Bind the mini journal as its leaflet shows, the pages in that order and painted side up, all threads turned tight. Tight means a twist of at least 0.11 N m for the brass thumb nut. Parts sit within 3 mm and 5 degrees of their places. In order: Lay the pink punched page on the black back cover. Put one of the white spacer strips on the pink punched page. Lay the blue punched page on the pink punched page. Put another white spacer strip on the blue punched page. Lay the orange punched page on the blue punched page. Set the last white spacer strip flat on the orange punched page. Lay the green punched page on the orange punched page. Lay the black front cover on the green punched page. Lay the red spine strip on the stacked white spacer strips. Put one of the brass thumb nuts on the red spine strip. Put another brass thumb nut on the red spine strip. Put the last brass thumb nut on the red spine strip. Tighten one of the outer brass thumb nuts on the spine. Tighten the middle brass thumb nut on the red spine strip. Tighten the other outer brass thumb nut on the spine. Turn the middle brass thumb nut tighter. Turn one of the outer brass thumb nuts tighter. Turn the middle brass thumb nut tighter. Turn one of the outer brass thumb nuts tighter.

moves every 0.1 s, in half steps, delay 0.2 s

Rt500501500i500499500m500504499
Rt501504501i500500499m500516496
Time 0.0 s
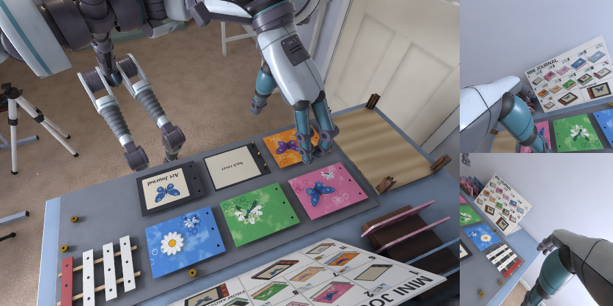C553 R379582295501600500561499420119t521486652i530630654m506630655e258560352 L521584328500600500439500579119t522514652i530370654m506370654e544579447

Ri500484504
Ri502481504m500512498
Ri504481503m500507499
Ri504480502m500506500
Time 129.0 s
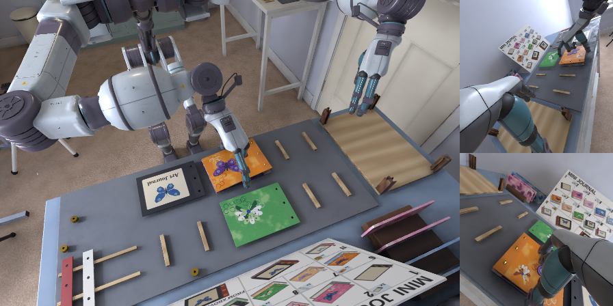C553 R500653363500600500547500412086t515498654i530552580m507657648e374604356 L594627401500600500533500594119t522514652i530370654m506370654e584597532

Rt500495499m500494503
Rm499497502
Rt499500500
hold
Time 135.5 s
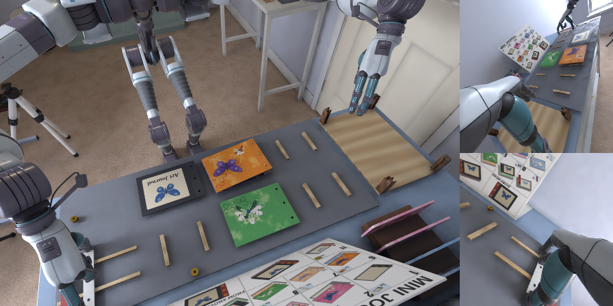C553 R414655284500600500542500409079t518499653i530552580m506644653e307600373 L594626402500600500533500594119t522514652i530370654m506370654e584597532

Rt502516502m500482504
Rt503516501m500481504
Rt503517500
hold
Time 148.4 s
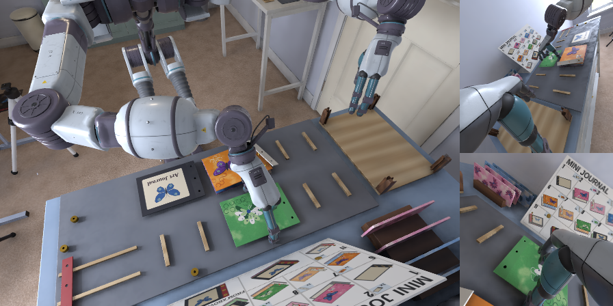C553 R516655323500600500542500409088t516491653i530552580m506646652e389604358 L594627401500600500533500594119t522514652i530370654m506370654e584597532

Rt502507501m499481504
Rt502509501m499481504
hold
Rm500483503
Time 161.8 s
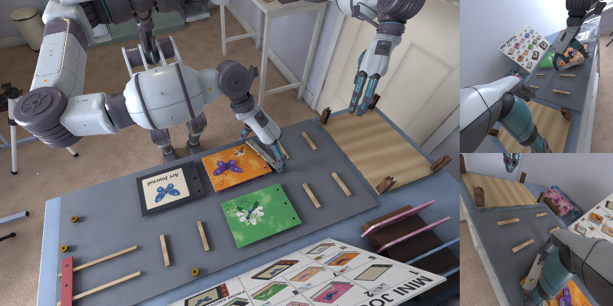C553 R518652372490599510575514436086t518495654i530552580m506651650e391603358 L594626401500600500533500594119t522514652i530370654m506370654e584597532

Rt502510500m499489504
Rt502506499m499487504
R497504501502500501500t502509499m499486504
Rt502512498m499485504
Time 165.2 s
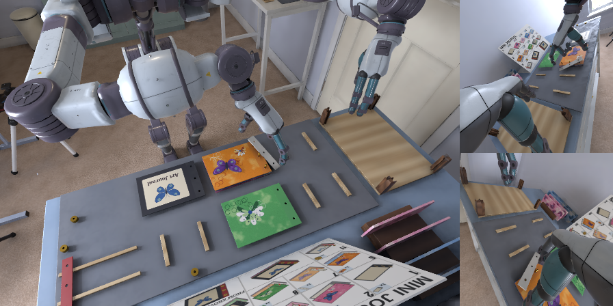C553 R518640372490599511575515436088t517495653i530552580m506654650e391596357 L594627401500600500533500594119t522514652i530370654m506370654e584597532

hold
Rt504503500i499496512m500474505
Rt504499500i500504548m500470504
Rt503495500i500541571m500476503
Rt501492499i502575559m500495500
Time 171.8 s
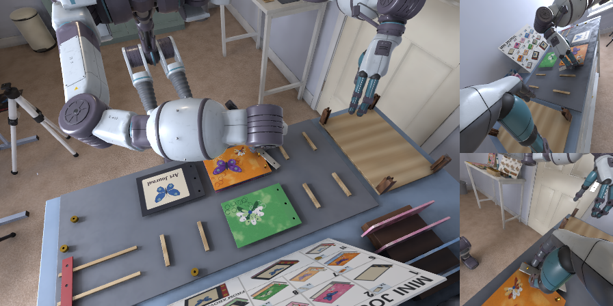C553 R519650373474596515574510567017t522538653i529575655m506576654e408613364 L594627401500600500533500594119t522514652i530370654m506370654e584597532

Rt499499500i500495500m500500499
Ri500495500m500501499
Ri500495500
Rt500504499i500499499m500498500
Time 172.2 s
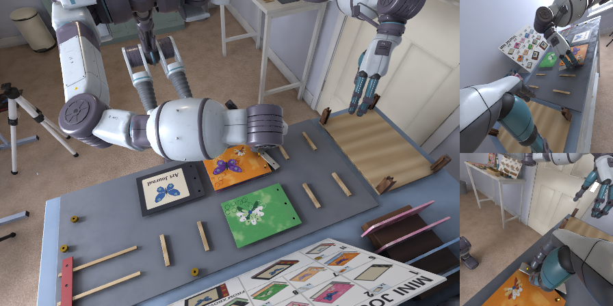C553 R519650373474596515574510567011t522540653i529570655m506573655e408613364 L594627401500600500533500594119t522514652i530370654m506370654e584597532

Rt501509498i500498498m500497499
Rt500501500i500498500m500499500
Rt500501500i500498500
Rt500503499i500496499m500499499
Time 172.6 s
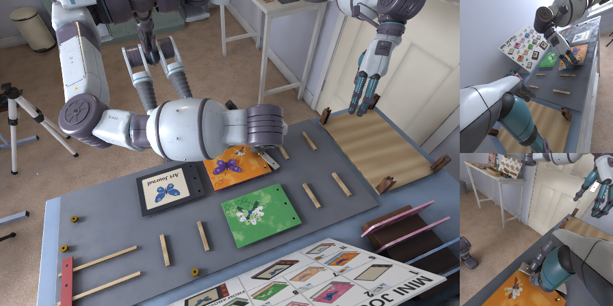C553 R519650373474596515574510567007t521542653i529566654m506573654e408613364 L594627401500600500533500594119t522514652i530370654m506370654e584597532

Rt501510497i500493497m500496499
hold
hold
hold
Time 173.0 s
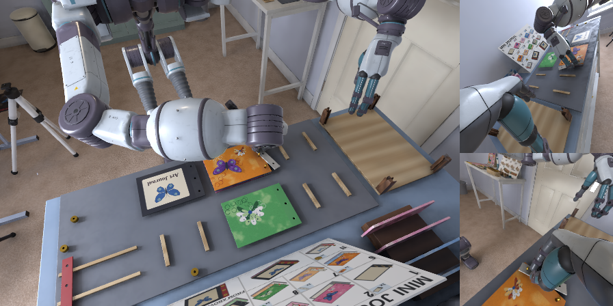C553 R519650373474596515574510567001t522546652i529562653m506572654e408613364 L594627401500600500533500594119t522514652i530370654m506370654e584597532

R500498500i500497499m500497498
R501492498t500501499i500503500m500501499
R503480499t500492501i500515502m500508500
R500470500t500485502i500523502m500511500
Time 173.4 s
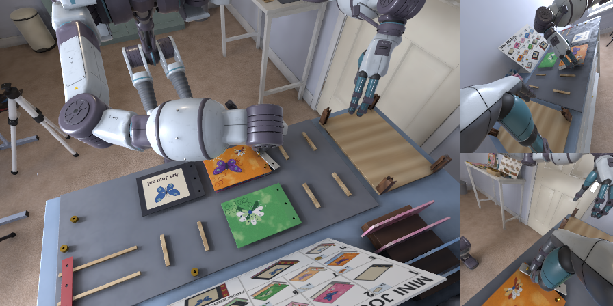C553 R519650373474596515574510567000t522546652i530561653m506572654e408613364 L594627401500600500533500594119t522514652i530370654m506370654e584597532

R499462502t500485502m500512501e501476496
R498460499i500511500e501474496
R500464500e499480497
R500474500e498488499
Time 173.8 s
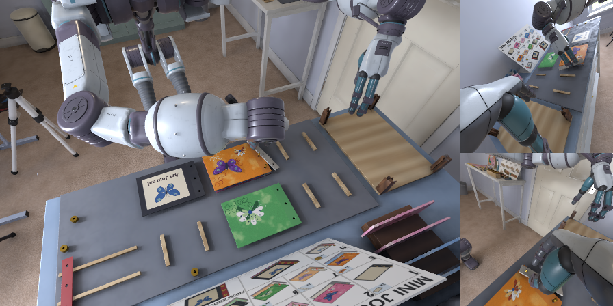C553 R519644373474596515574510567027t522534653i530582655m505582654e408610364 L594627401500600500533500594119t522514652i530370654m506370654e584597532

R500486500e501492498
hold
hold
hold
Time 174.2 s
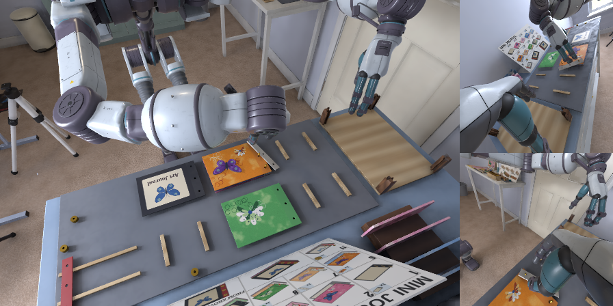C553 R519638373474596515574510567034t522530653i530585654m505586655e409607363 L594627401500600500533500594119t522514652i530370654m506370654e584597532

Ri500501500
Rt499495501i499507502m500495497
Rt499482502i497521503m501480483
Rt500470501i494530501m502471463
Rt501466499i493535497m502476450
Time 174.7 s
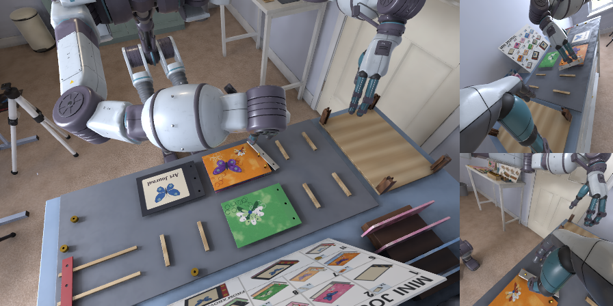C553 R519639373474596515574510567038t521528654i529590656m506583653e409607363 L594627401500600500533500594119t522514652i530370654m506370654e584597532

Rt501473497i495524496m502489459
Rt500484497m501497480
Rm501499493
Rm500500496
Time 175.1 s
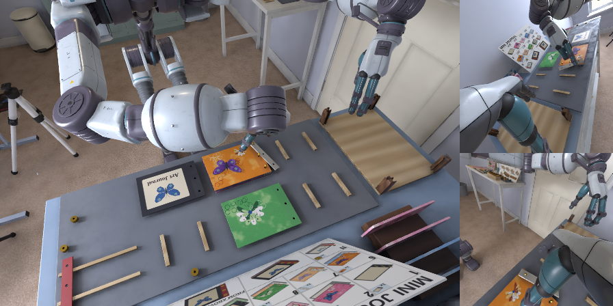C553 R519639373474596515574510567080t522491653i522628653m508554599e409607363 L594627401500600500533500594119t522514652i530370654m506370654e584597532

Rt500503501i500498501
R502502501497500501500t500506501i500495501
R502506501496500502500t500510501i500492501
R502508501496500502500t500511500i500491500
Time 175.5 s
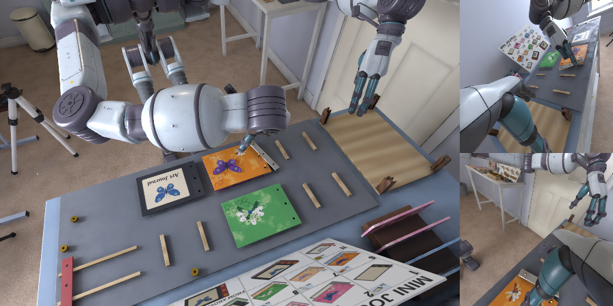C553 R519639373474596515574510567082t522488652i522627654m508554594e409607363 L594627401500600500533500594119t522514652i530370654m506370654e584597532

R502508501494498501500t500511500i500490500
R502506501493498503500t499510500i499490500
R502506501493500503500t499510500i499490500
R501506498493500503500t500510499i500489497
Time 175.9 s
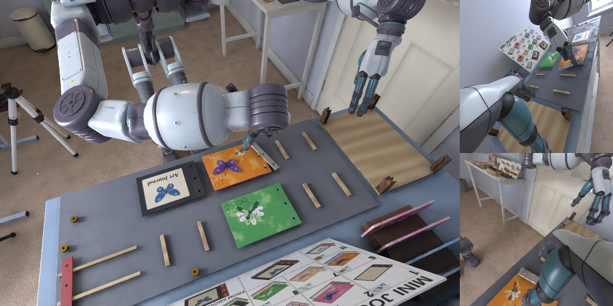C553 R519640373473596511573513567062t522502653i522614654m508554593e409606363 L594627401500600500533500594119t522514652i530370654m506370654e584597532

R501508498t501510492i501489491
R502506501496498502500t502511486i502490486
R502508501493498503500t502510483i502491484
R502506501493500503500t502506487i503491489
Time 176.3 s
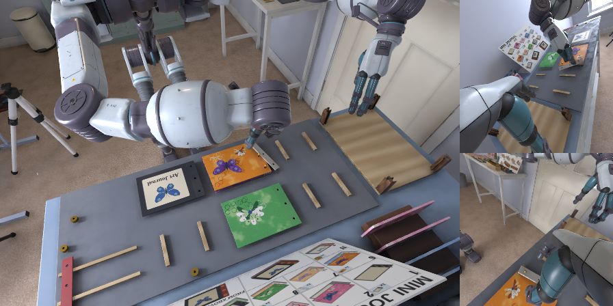C553 R519642373471595507573517567041t522515649i522599648m508554593e410605364 L594627401500600500533500594119t522514652i530370654m506370654e584597532

R502506501493500503500t501506493i501496495
R502506501t500505497i500497499
R502508501496498502500i500497500
R502508501493498503500t500501500
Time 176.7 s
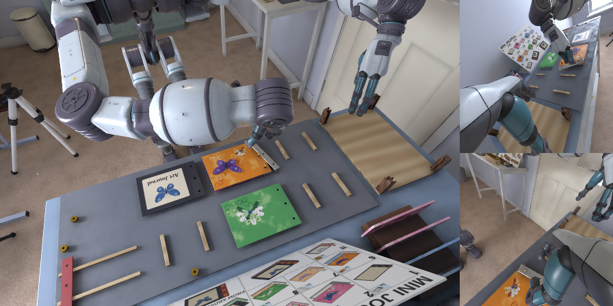C553 R520643373469595503572522566026t524525634i525590635m508554593e411605364 L594627401500600500533500594119t522514652i530370654m506370654e584597532

R502506501493498503500t500501500
R502506501493500503500
R502508501494500501500t501505499i501495499m500500497
R502508501494498501500t500502500i500499500m500500499
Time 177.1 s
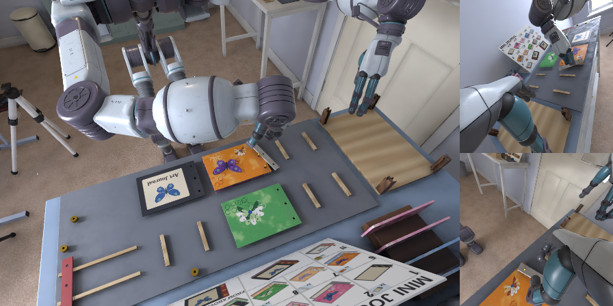C553 R520644373467594499571526566022t524528633i525587635m508554593e412604364 L594627401500600500533500594119t522514652i530370654m506370654e584597532

R503508499495498504500t500503499i500497499m500500499
R503508499495500504500t500499501i500503501m500500501
R502506501494500501500m500500501
R500506500494498501500
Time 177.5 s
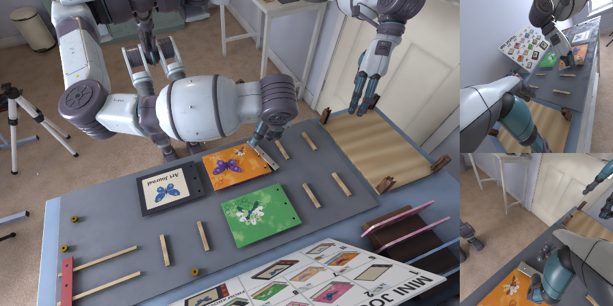C553 R520646372465594495570530565018t524531633i526584634m508554592e413603365 L594627401500600500533500594119t522514652i530370654m506370654e584597532

R500506500493498503500
R502508501493500503500
R503508502493500503500
R502508501496498502500
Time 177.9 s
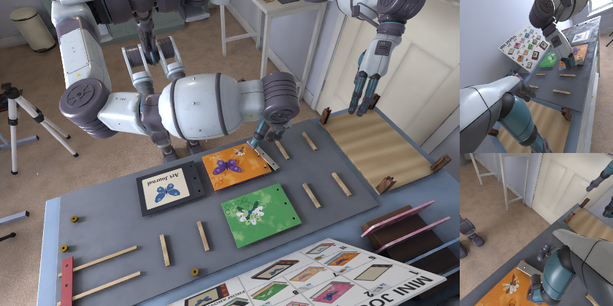C553 R520648372464593490569534564020t524530634i526587636m508554593e414603365 L594627401500600500533500594119t522514652i530370654m506370654e584597532

R502506501496498502500e506490502
R503506499494500501500
R503504499494500501500
R500506500
